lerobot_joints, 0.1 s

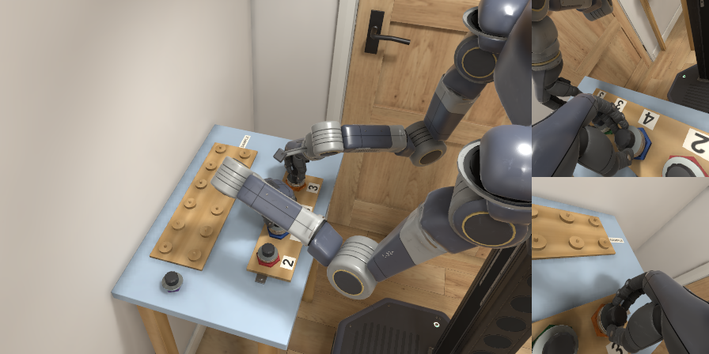R joints 17 15 -52 98 -25 -103 78, 444 -145 54, -1 0 -100, 64 -77 -1, 27, tips 15 26 124, 24 68 125, 5 68 125, -10 43 56, -22 42 51. L joints -7 35 -10 66 43 -109 -96, 445 22 59, -1 0 -100, 54 84 0, 27, tips 14 -25 124, 24 -67 126, 6 -68 125, -10 -42 56, -22 -41 51. Torso joints 647. Base. Camera 257 710 935, 21 -67 -72, -95 -30 0
{"right_j1.pos": 16.9, "right_j2.pos": 15.5, "right_j3.pos": -52.3, "right_j4.pos": 98.3, "right_j5.pos": -25.1, "right_j6.pos": -103.3, "right_j7.pos": 78.4, "right_grip.pos": 29, "right_thumb_x.pos": 14.7, "right_thumb_y.pos": 25.5, "right_thumb_z.pos": 124.4, "right_index_x.pos": 24.0, "right_index_y.pos": 68.0, "right_index_z.pos": 125.0, "right_middle_x.pos": 5.4, "right_middle_y.pos": 68.1, "right_middle_z.pos": 125.1, "right_ring_x.pos": -9.7, "right_ring_y.pos": 42.6, "right_ring_z.pos": 55.6, "right_little_x.pos": -22.0, "right_little_y.pos": 42.1, "right_little_z.pos": 50.6, "left_j1.pos": -7.2, "left_j2.pos": 35.4, "left_j3.pos": -9.8, "left_j4.pos": 65.9, "left_j5.pos": 43.3, "left_j6.pos": -108.5, "left_j7.pos": -96.2, "left_grip.pos": 29, "left_thumb_x.pos": 14.3, "left_thumb_y.pos": -25.1, "left_thumb_z.pos": 123.9, "left_index_x.pos": 24.3, "left_index_y.pos": -67.5, "left_index_z.pos": 125.6, "left_middle_x.pos": 5.6, "left_middle_y.pos": -67.6, "left_middle_z.pos": 125.4, "left_ring_x.pos": -9.8, "left_ring_y.pos": -41.7, "left_ring_z.pos": 56.0, "left_little_x.pos": -21.8, "left_little_y.pos": -41.4, "left_little_z.pos": 51.1, "t1.pos": 647.0, "forward.pos": 0.0, "left.pos": 0.0, "turn_left.pos": 0.0}

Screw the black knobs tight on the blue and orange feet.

{"right_j1.pos": 29.0, "right_j2.pos": 5.0, "right_j3.pos": -53.7, "right_j4.pos": 106.0, "right_j5.pos": -24.3, "right_j6.pos": -85.3, "right_j7.pos": 48.8, "right_grip.pos": 31, "right_thumb_x.pos": 14.5, "right_thumb_y.pos": 24.5, "right_thumb_z.pos": 124.3, "right_index_x.pos": 24.2, "right_index_y.pos": 69.6, "right_index_z.pos": 125.2, "right_middle_x.pos": 5.8, "right_middle_y.pos": 69.5, "right_middle_z.pos": 125.3, "right_ring_x.pos": -9.9, "right_ring_y.pos": 42.0, "right_ring_z.pos": 56.0, "right_little_x.pos": -21.6, "right_little_y.pos": 42.1, "right_little_z.pos": 50.5, "left_j1.pos": -7.4, "left_j2.pos": 26.6, "left_j3.pos": -5.4, "left_j4.pos": 78.7, "left_j5.pos": 39.8, "left_j6.pos": -99.3, "left_j7.pos": -77.5, "left_grip.pos": 32, "left_thumb_x.pos": 14.3, "left_thumb_y.pos": -23.3, "left_thumb_z.pos": 123.9, "left_index_x.pos": 24.2, "left_index_y.pos": -69.5, "left_index_z.pos": 125.6, "left_middle_x.pos": 6.0, "left_middle_y.pos": -68.9, "left_middle_z.pos": 125.3, "left_ring_x.pos": -10.0, "left_ring_y.pos": -41.2, "left_ring_z.pos": 56.1, "left_little_x.pos": -21.4, "left_little_y.pos": -41.4, "left_little_z.pos": 51.2, "t1.pos": 647.1, "forward.pos": 0.0, "left.pos": 0.0, "turn_left.pos": 0.0}
